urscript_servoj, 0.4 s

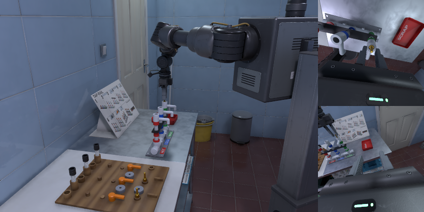R joints 80 54 -123 105 20 -7 -104, 605 -215 294, 66 67 -35, 71 -70 0, 48. L joints 94 15 -120 57 -66 18 10, 653 242 246, 0 0 -100, 82 -57 0, 24. Torso joints 931. Camera -646 788 682, 88 -35 -33, -37 -93 -1
servoj([1.4019, 0.9441, -2.1489, 1.8371, 0.3450, -0.1253, -1.8173]) # right
rq_move(144) # right
servoj([1.6386, 0.2651, -2.1007, 1.0035, -1.1606, 0.3177, 0.1825]) # left
rq_move(199) # left
set_torso([0.931])

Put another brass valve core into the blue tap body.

servoj([1.4023, 0.9440, -2.1490, 1.8393, 0.3447, -0.1276, -1.8181]) # right
servoj([1.7385, 0.4489, -2.0242, 1.3368, -1.2321, 0.2279, 0.2880]) # left
